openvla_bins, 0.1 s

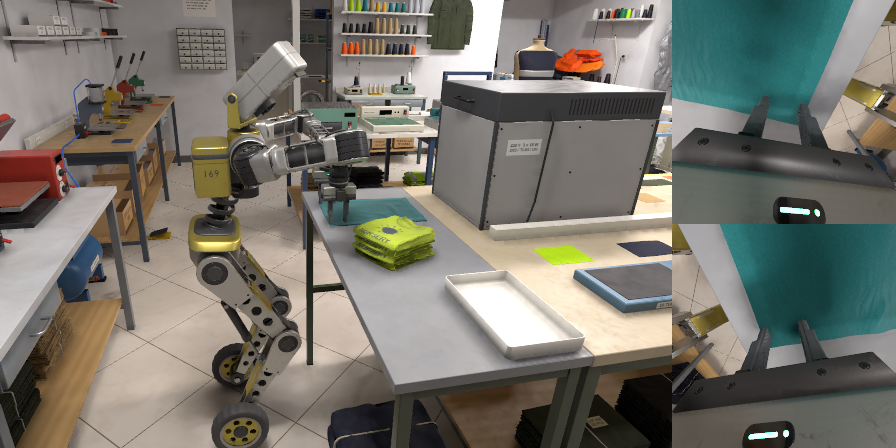R 6 -18 1579, -2 93 38, 98 -7 21, 40. L -33 -91 1756, -2 93 38, -97 7 -21, 40. Base. Camera 1457, 2 -93 -38

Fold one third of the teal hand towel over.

128 129 128 128 128 128 92 128 129 128 128 128 128 92 128 128 128
